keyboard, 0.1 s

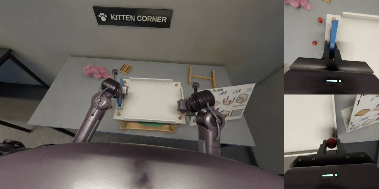R 227 577 261, 3 97 26, 99 0 -10, 32. L -129 601 390, 3 89 46, 100 0 -6, 12. Base. Camera 880, 0 85 53, 100 0 0

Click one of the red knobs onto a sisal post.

R> x32 L> x12
